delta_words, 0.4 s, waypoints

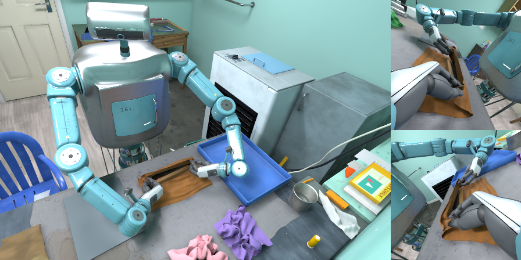R -128 763 569, -43 35 83, 90 14 41, 0, tips 15 40 125, 22 51 126, 4 48 125. L 60 763 688, -55 35 76, 77 -14 62, 0, tips 15 -41 125, 22 -51 126, 4 -50 126. Base. Camera 814, 6 64 77, 100 -9 0

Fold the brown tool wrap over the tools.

R right 2 down 4 near 3 tipaway 3 tipleft 2t503527488i496481491m501493496 L right 2 down 3 near 3 tipaway 4 cw 1 tipleft 2t503475489i497520491m501508496
